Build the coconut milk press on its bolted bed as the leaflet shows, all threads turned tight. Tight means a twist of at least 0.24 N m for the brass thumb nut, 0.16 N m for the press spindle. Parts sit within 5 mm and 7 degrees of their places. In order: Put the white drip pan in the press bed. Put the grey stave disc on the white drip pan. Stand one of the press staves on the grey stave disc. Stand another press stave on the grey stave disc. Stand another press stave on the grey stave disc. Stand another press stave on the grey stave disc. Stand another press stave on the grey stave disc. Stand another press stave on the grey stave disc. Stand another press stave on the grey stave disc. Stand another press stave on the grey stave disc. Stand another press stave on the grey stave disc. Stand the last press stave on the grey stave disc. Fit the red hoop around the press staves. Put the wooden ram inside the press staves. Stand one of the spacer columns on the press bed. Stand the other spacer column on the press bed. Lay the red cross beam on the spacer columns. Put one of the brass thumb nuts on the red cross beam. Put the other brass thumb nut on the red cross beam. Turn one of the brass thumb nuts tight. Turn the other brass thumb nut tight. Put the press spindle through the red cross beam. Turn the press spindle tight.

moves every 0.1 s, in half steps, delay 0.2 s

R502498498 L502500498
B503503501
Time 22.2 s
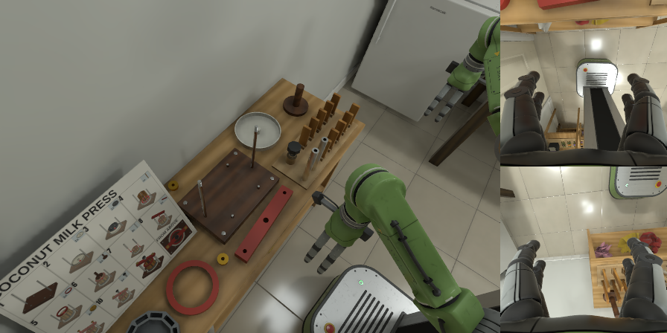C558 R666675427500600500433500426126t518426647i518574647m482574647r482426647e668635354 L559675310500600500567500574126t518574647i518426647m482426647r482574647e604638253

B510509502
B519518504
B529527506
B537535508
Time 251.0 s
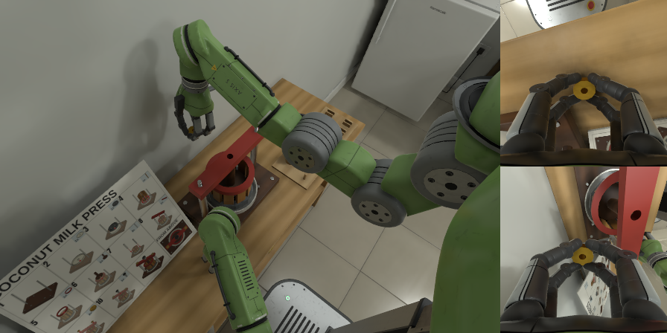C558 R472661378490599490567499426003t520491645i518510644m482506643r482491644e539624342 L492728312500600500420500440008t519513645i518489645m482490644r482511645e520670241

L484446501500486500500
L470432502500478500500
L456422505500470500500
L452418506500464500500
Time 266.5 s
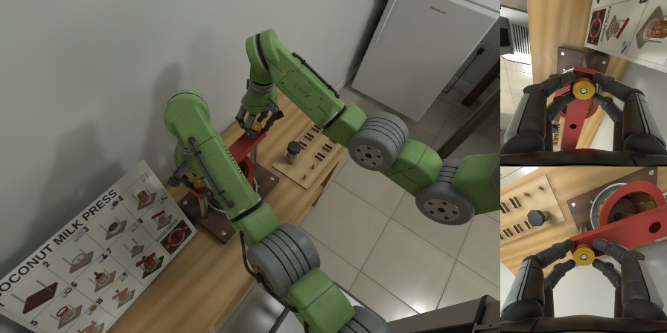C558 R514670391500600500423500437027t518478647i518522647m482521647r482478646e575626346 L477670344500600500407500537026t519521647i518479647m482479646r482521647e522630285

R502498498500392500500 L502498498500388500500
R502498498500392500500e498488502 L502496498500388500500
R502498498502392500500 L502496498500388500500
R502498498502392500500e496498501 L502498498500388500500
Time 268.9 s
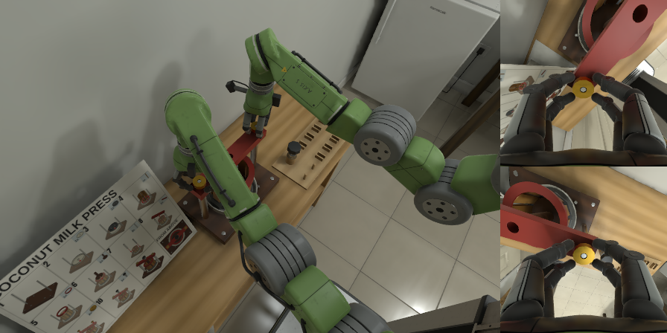C558 R514669391500600500530500595026t518479647i518521647m482520647r482479646e575620346 L477669344500600500600500494024t519520647i518479647m482479646r482521647e521633286

R502498498500512500500t500501500i500498500m500498500r500501500 L500498498500512500500t500489496i500515494m500515494r500485494
R502498498500524500500t500502500i500498500m500499500 L502498498500526500500t500488496i500516494m500516494r500484494
R502498498500558502500t500507498i500492497m500490497r500509497 L501496496502560500500i500512495r500488495
R502498498500592502500t500511496i500485494m500483493r500516494 L501496496502592500500t499492497i500512495m500513495r500488495
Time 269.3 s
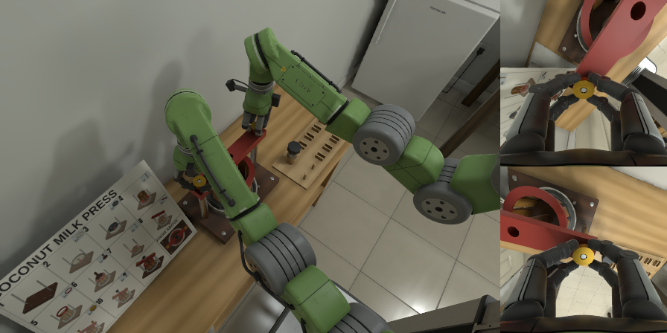C558 R513669391500600500536500593013t518485646i518514646m482514647r482485646e575620346 L477670344500600500599500488008t519512645i518489645m482487645r482511645e521633286

R502500498500610500500t500508496i500489495m500485493r500513494 L502498498500610500500t499491496i500513494m500514494r500486494e502476498
R502498498500614500500t500509496i500489495m500483492r500514494 L502496498500614502500t499490495i500516493m500516493r500484493
R502498498500614500500t500510495i500488494m500482491r500516493 L502496498500614500500t499488495i500518492m500518492r500482492
R501498496500616500500t500511495i500485493m500479490r500518492 L501496496500614500500i500518491m500518491r500481491
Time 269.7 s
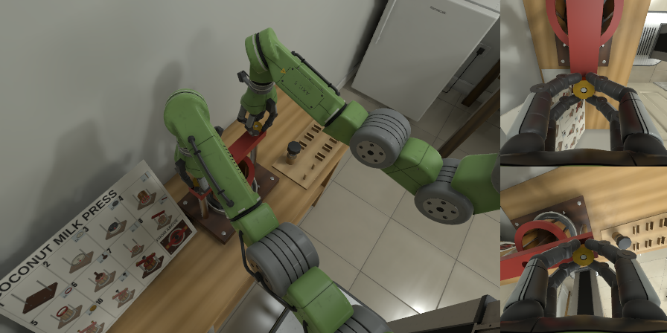C558 R513670391500600500585500552005t518488646i518510645m482513646r482487645e575623346 L477670344500600500571500430004t519510645i518490645m482489645r482510645e522630285

R501498496500614500500t500512494i500483491m500478489r500520490 L501496496500614500500t499488495i500519491m500518491
R499496496500614500500i500484492r500520491 L501498496500614500500m500518491r500481491
R499496496502614500500m500479490 L502496498500614500500
R500496498502614500500t499507497 L502496498500614500500
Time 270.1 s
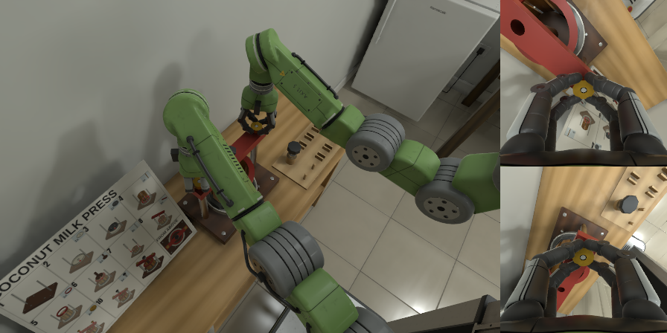C558 R514670391500600500596500473000t520494643i518508644m482512646r482488645e574628347 L477670344500600500497500400002t520508645i518490645m482490644r482509645e522626284

R498496498500614500500 L501496496500614500500
R498496498500614500500 L501498496500614500500
R500496498500614500500 L501498496500614500500e500490500
R500496498502614500500e493508506 L501498496500614500500e498498500
